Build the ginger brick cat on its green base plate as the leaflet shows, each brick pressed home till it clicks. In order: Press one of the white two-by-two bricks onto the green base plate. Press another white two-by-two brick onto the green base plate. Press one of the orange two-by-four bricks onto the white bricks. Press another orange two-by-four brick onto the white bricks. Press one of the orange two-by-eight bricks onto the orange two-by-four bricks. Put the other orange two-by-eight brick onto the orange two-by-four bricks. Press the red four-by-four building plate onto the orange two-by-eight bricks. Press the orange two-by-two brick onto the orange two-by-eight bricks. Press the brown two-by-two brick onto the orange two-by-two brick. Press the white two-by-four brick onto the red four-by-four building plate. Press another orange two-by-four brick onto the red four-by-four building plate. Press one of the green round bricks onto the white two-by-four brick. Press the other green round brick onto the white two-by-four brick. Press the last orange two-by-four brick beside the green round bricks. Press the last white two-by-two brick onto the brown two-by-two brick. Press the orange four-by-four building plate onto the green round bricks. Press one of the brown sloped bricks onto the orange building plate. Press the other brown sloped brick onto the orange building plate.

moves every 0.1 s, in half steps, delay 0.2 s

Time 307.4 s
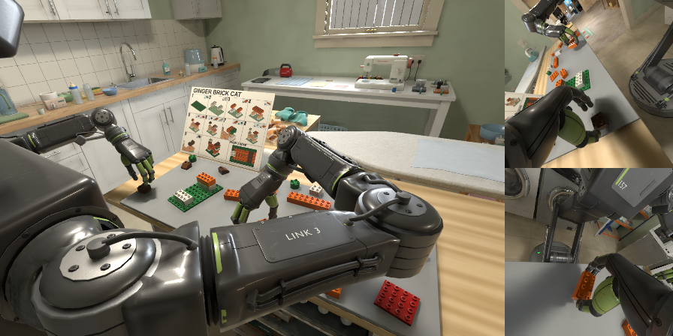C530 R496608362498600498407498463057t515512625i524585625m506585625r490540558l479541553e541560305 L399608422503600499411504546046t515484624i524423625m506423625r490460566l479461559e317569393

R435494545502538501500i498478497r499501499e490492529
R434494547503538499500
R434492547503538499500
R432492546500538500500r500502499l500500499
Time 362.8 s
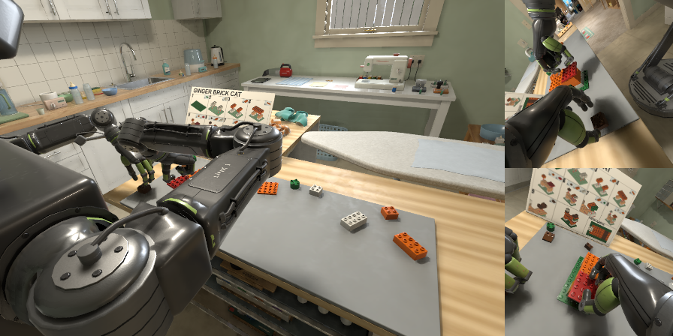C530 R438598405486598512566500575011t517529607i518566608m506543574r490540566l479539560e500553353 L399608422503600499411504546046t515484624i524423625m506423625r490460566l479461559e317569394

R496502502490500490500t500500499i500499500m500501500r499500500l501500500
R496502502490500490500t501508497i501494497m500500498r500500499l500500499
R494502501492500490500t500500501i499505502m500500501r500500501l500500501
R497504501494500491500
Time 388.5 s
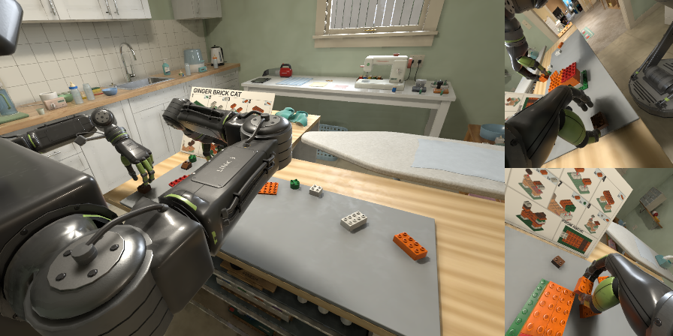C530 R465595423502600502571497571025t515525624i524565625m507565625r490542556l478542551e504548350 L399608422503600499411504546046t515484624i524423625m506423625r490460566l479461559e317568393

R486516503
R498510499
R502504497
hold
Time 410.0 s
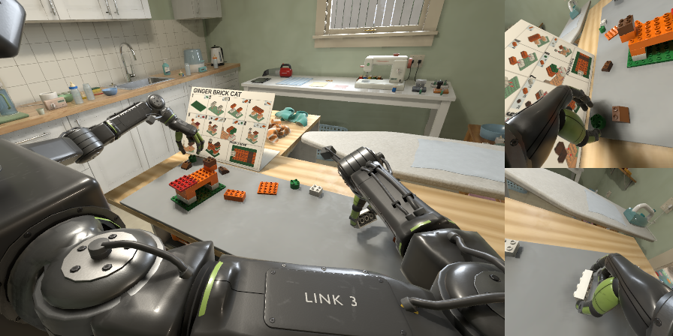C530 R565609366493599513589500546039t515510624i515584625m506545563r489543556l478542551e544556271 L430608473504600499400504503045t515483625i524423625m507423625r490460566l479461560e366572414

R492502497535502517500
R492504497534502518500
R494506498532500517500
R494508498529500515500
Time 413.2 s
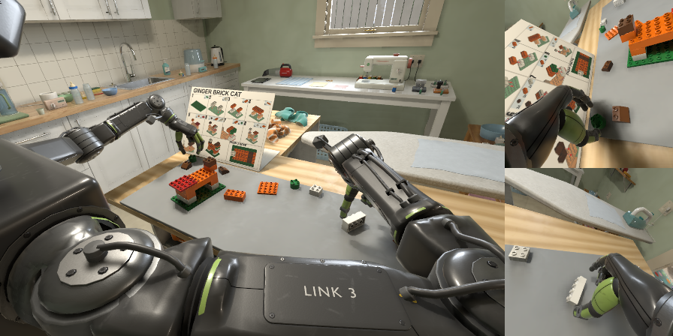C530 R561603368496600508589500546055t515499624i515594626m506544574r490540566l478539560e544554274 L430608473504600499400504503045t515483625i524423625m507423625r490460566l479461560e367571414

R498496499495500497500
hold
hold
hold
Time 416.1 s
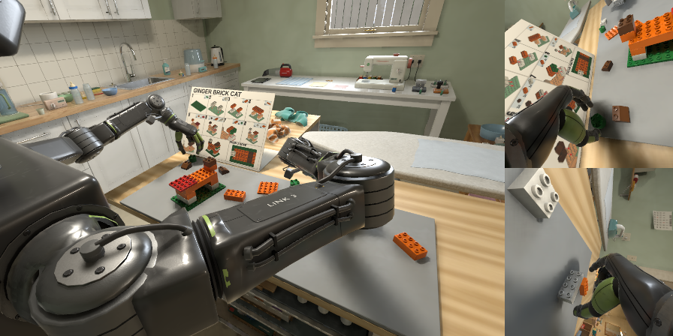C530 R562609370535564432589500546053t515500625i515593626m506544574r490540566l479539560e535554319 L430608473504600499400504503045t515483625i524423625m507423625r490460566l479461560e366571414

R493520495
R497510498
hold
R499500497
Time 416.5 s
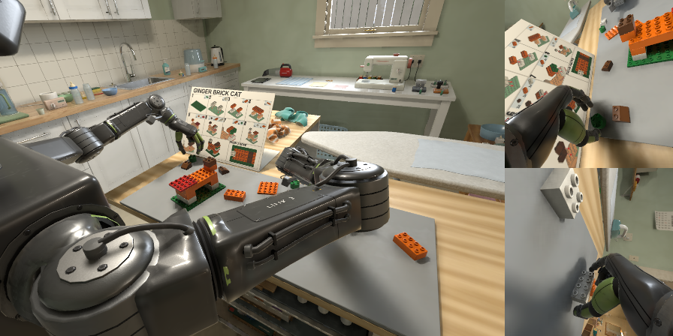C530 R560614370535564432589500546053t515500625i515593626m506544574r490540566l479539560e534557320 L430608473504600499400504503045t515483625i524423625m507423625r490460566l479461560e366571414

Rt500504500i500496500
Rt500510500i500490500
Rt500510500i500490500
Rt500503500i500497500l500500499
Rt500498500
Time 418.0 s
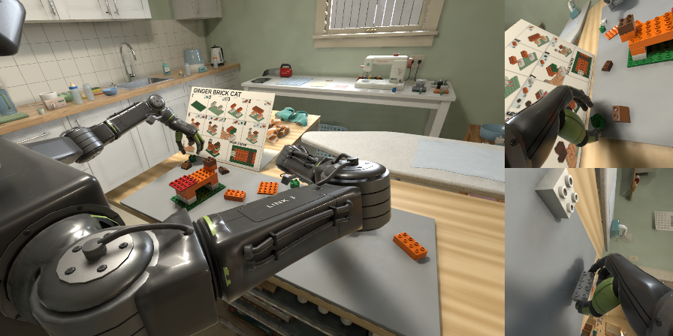C530 R560611370535564432589500546038t515510624i516583626m506544568r490540560l479539554e534556320 L430608473504600499400504503045t515483625i524423625m507423625r490460566l479461560e366571414

R496490495529500515500t501515499i501485499m500500497
R499494494533500516500t501513499i501487499m500501498r500501498l500501499
R500498493534500518500t501512499i501489499m500501498l500501499
R500498493532500517500i501488499r500501499l500501499e518498449
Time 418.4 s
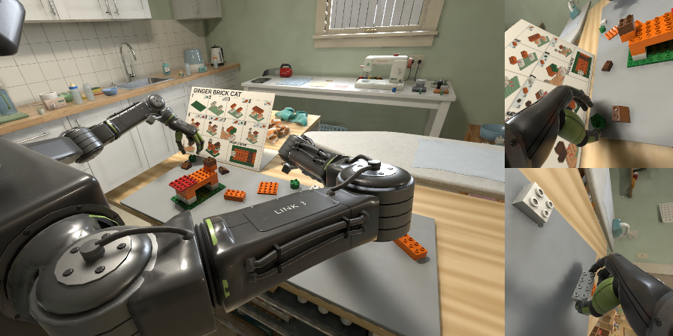C530 R559608370530576442589500546039t515509624i515583625m506544564r490541557l479540552e538554313 L430608473504600499400504503045t515483625i524423625m507423625r490460566l479461560e366571414

R500498493532500517500t501513499i501487499r499501499
R500498493534500518500
R500498493534500518500
R500498493535500517500
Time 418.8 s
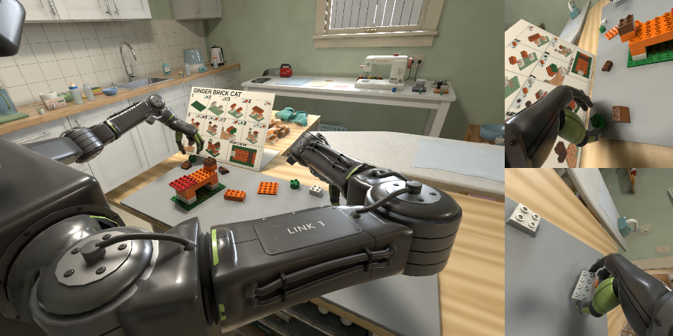C530 R559609370518592466589500546039t515509624i515583625m506545563r490542556l478541551e542554301 L430608473504600499400504503045t515483625i524423625m507423625r490460566l479461560e366571414

R500500493535500517500
R500500493532500517500
R500500493532500517500
R500500493534500518500
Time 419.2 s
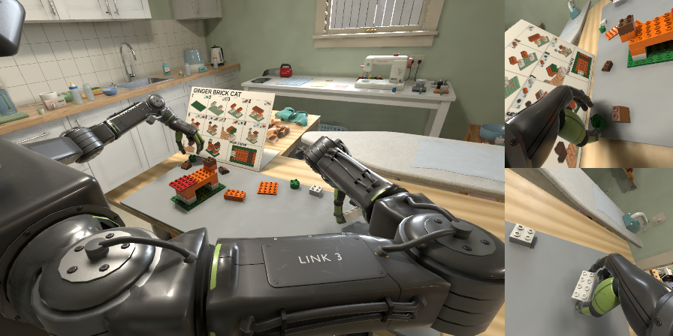C530 R558610370505599491589500546039t515509624i515583625m506545563r489543556l478541551e544556287 L430608473504600499400504503045t515483625i524423625m507423625r490460566l479461560e366571414

R502500494534500518500
R502502494534500518500
R500502493535502517500
R500502493533502516500
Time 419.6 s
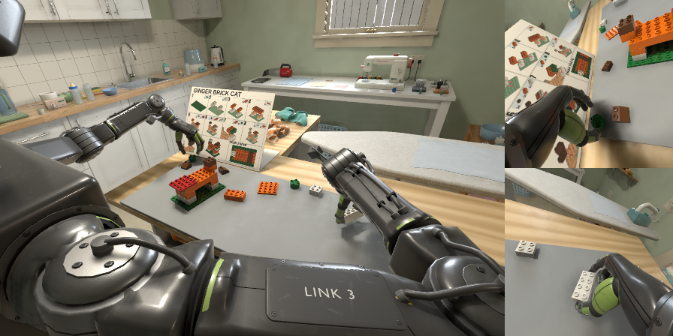C530 R558610370492598516589500546039t515509624i515583625m506545563r489543556l478541551e544558275 L430608473504600499400504503045t515483625i524423625m507423625r490460566l479461560e366571414

R500504493532500517500
R502504494534500518500
R502502494533500516500
R502504494531500514500
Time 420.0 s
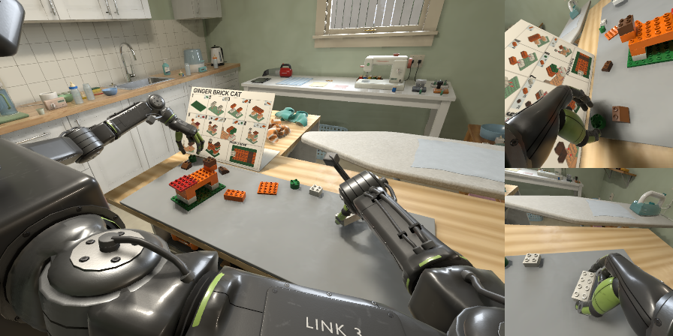C530 R558611369479589540589500546039t515509624i515583625m506545563r489543556l478541551e542558263 L430608473504600499400504503045t515483625i524423625m507423625r490460566l479461560e367571414

R499512497522500510500
R498520499513500506500
R497520498
R497514498502500501500
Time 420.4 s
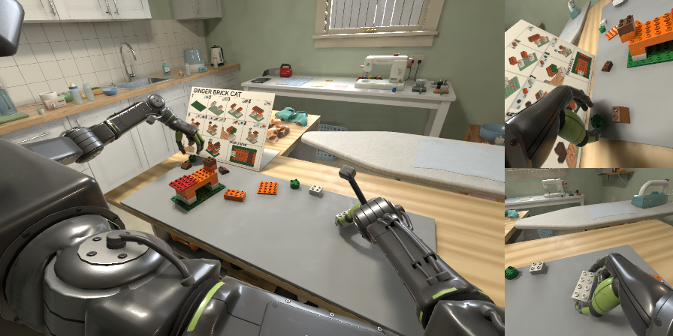C530 R558613369472578556589500546039t515509624i515583625m506545563r489543556l478541551e541559257 L430608473504600499400504503045t515483625i524423625m507423625r490460566l479461560e367571414

R498508499
Rt500510499i500490499
Rt500503500i500497500
Rt500499500i500501500
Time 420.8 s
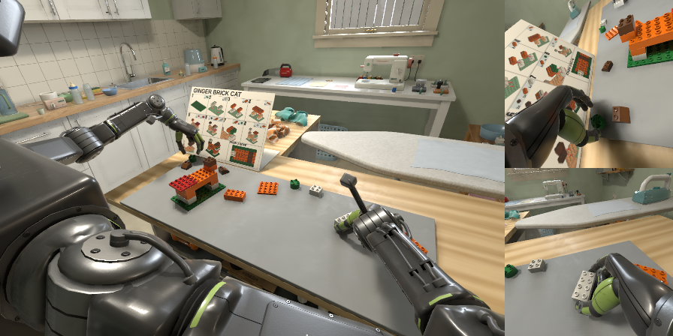C530 R558616369471576557589500546039t515509624i515583625m506545563r489543556l478541551e541560257 L430608473504600499400504503045t515483625i524423625m507423625r490460566l479461560e367571414

Rt500497500i500503500
Rt500495500i500505500
Rt500489500i500511500m500499505r500500503l500499504
Rt500492500i500509500m500499506r500499504l500499503
Rt500496500i500505500m500500506r501498507l501498506
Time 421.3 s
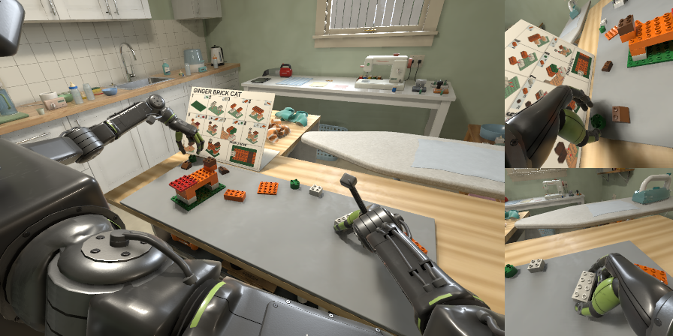C530 R558616369471577557589500546044t515506624i515586625m506545563r489543556l478541551e541560257 L430608473504600499400504503045t515483625i524423625m507423625r490460566l479461560e367571414

R498496499m500500506r500499504l501500503
R498482499m500500506r500501504l500500503
R498466499498500499500r500500502l500500502
R497460501489500495500r500500502
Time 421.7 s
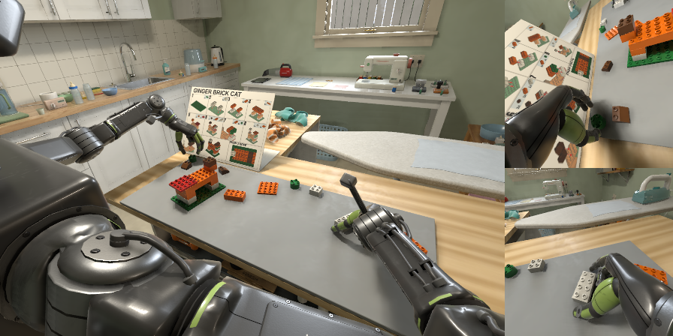C530 R558616369471577557589500546056t515499624i515595625m506544570r490541562l478540556e541560257 L430608473504600499400504503045t515483625i524423625m507423625r490460566l479461560e367571414

R496466502479500488500
R495474504471498485500r500500501l501500501e510490531
R495480504466498482500r500499501e512490540
R495482504466500482500e511494547
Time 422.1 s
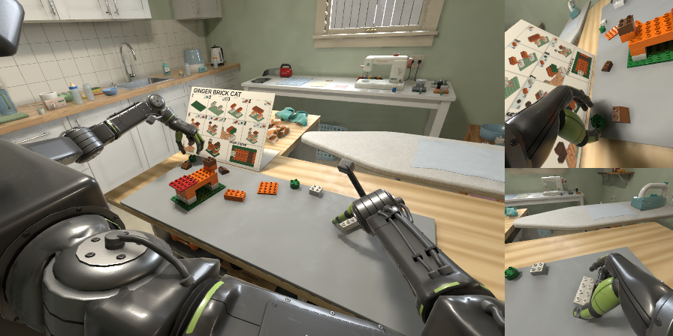C530 R558610369473580553589500546055t515499624i515595625m506544574r490541564l478540558e541558258 L430608473504600499400504503045t515483625i524423625m507423625r490460566l479461560e367571414

R495484504465500483500r500499501e511496551
R495482504466500482500e510492553
R495482504466500482500
R497486505470500484500l500499501
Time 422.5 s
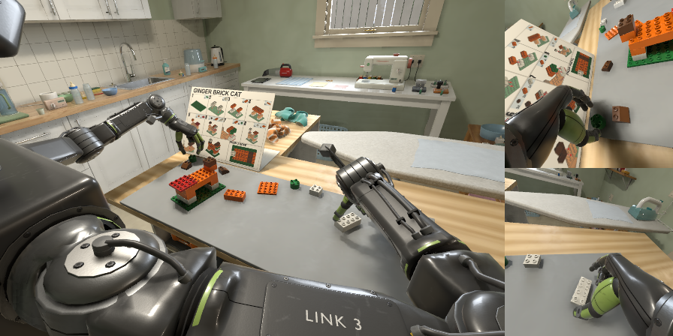C530 R558607369484594531589500546055t515499624i515595625m506544574r490540565l479540559e543557267 L430608473504600499400504503045t515483625i524423625m507423625r490460566l479461560e367571414

R495490504473500486500
R496492502481500489500
R497492501489500495500
R499496497495500497500
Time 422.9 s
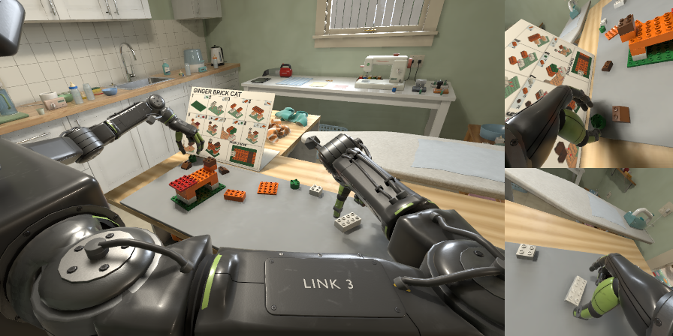C530 R558604370497600505589500546055t515499624i515595625m506544574r490540566l479539560e545555278 L430608473504600499400504503045t515483625i524423625m507423625r490460566l479461560e366571414

hold
R498498499500500500500
hold
hold
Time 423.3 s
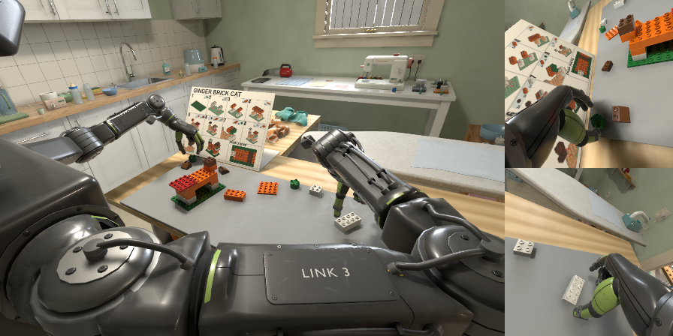C530 R558603369500600500589500546055t515499624i515595625m506544574r490540566l479539560e545554281 L430608473504600499400504503045t515483625i524423625m507423625r490460566l479461560e366571414

Rt500499500i501502500m500500504
Rt500496500i504506500m499505523
Rt500492499i506509499m499528544
Rt500490499i507508499m500551544
Ri505505499m501552527
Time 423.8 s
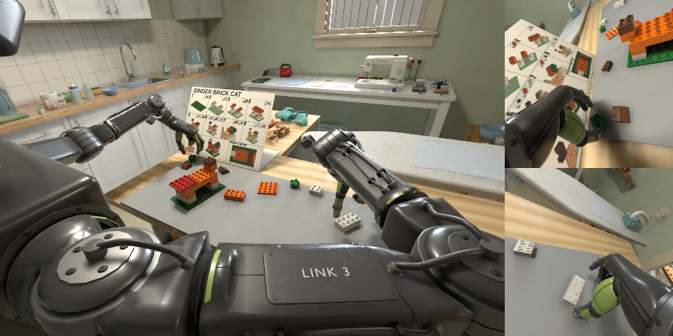C530 R558603370500600500589500546060t515496624i517599625m506545588r490540566l479539560e545554281 L430608473504600499400504503045t515483625i524423625m507423625r490460566l479461560e366571414

Rm502538508
Rm501518501
hold
hold
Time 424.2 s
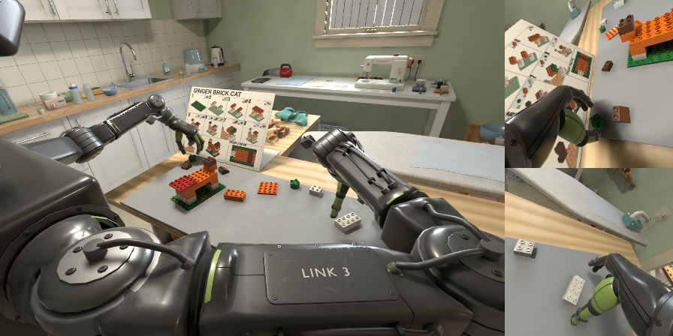C530 R558603370500600500589500546096t515488623i523605624m506602626r490540566l479539560e545554281 L430608473504600499400504503045t515483625i524423625m507423625r490460566l479461560e366571414

R498508499501500498500t500509501i500492501m500489499
R497518501502500497500
R497518501t500508501i500493501m500490500
R498512499t500506500i500495500m500496500
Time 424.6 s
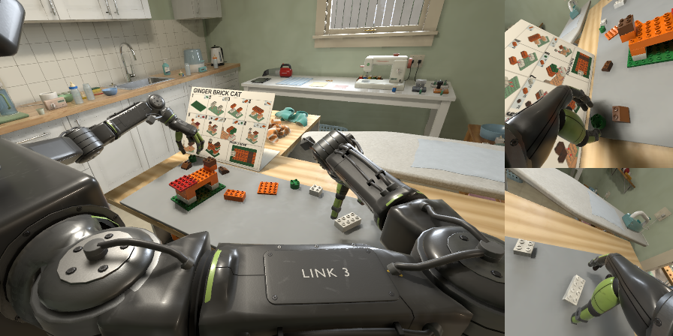C530 R558605370501600500589499546093t515492624i523601625m506600625r490540566l479539560e545555281 L430608473504600499400504503045t515483625i524423625m507423625r490460566l479461560e366571414

R499508497t500503500i500499500
R499504497t500509501i500497500m500496500r500501499l500501499
Rt500501500m500499500r500501500l500501500
hold
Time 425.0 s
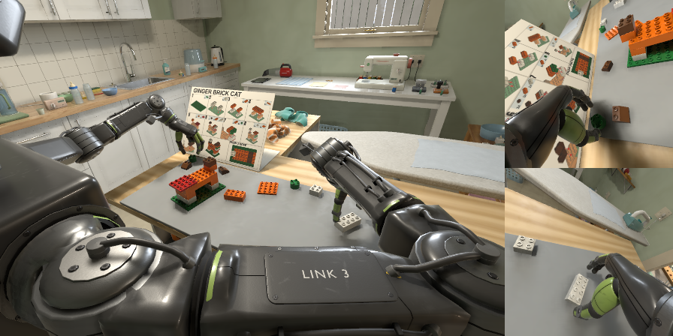C530 R558608370502600501589498546079t515500624i523595626m506593625r490540566l479539560e545556281 L430608473504600499400504503045t515483625i524423625m507423625r490460566l479461560e366571414

Rm500502500r500500501
hold
R498498499
R497510501
R496522499t500503500i500496500m500497500
R496526499t500510501i500497500m500495500r500500499l501500499
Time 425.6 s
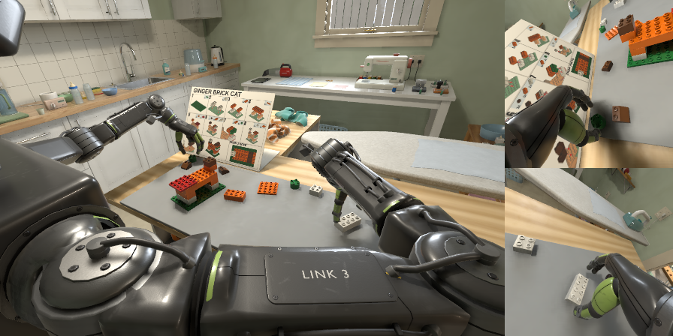C530 R558608370502600501589498546078t515501624i523593626m506593625r490540566l478540560e545556281 L430608473504600499400504503045t515483625i524423625m507423625r490460566l479461560e366571414

R498522499t500503500m500497500r500499500l501499500
R498514499t500511500i500496500m500495500r500500499l500500499
R498506499t500502500m500495500r500500501l500499500
R498504499t500503500i500496500m500495500r500501500
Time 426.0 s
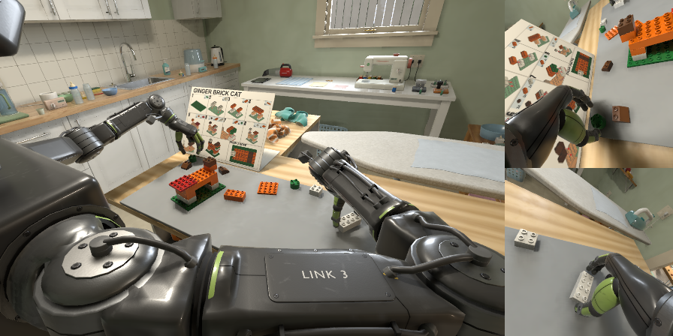C530 R558613370501600501589498546068t515507625i523591626m506589625r490540566l479539559e544558282 L430608473504600499400504503045t515483625i524423625m507423625r490460566l479461560e366571414

Rt500498500i500496500m500500501
Ri500496500m500501500
Ri500501500m500499500
R499494497t501515499i500494500m500492499r500500499l500501499
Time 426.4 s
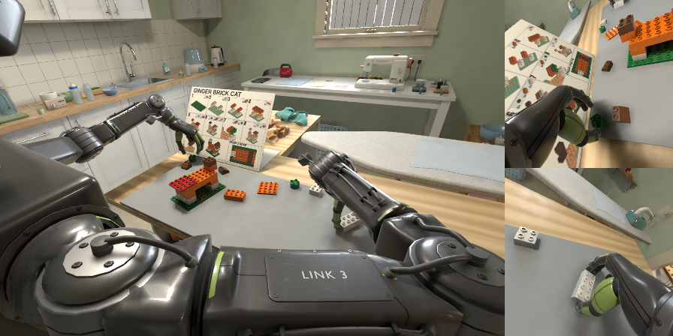C530 R558615370502600501589498546062t515509625i523587626m506586625r490540566l479539559e544559282 L430608473504600499400504503045t515483625i524423625m507423625r490460566l479461560e366571414

R497488498t502531495i499487499m500485497r500500497l501501498
R486476503500498500500t503541490i499480498m499480495l501500497
R469466506500492500500t502538490r500500497l501500497
R448466512501480498500t503540489i499478497m499478495r500500497e500486510
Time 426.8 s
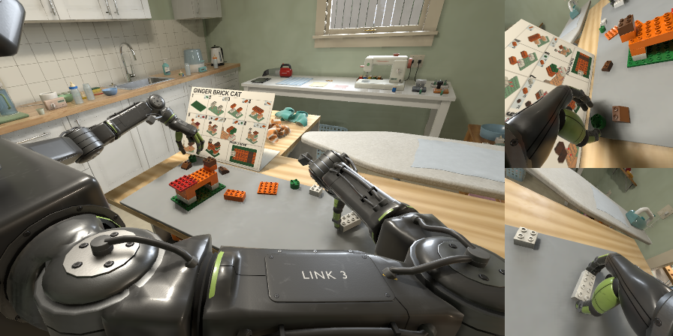C530 R557614370502600501589498546059t515511625i523585626m506585625r490541565l479539558e544558282 L430608473504600499400504503045t515483625i524423625m507423625r490460566l479461560e366571414

R430472517500468500500r500500497l500500498e500486510
R421478519500462500500r500500497l500500498e500490510
R420480520500462500500r500500497l500500498
R419484519500462500500
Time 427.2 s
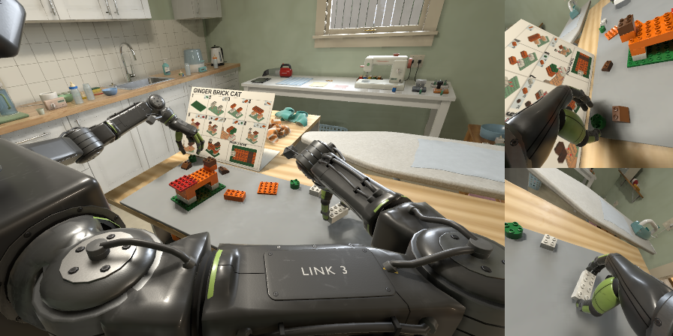C530 R547608373502600501581498558057t515512625i524585626m506584625r490541561l479539555e545556283 L430608473504600499400504503045t515483625i524423625m507423625r490460566l479461560e366571414

R419484519502462501500t502540489r500501497l500501498
R420484520502462501500
R420484520499462502500
R421484519499462502500
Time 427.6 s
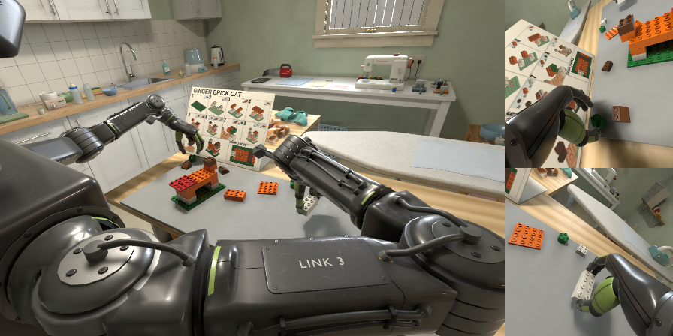C530 R529604378502600502561497579057t515512625i524585626m506584625r490541558l479539553e544555286 L430608473504600499400504503045t515483625i524423625m507423625r490460566l479461560e366572414

R419482519500462500500r499501499l500501499e498488535
R419482519502462501500
R421484519502462501500
R421482519500462500500
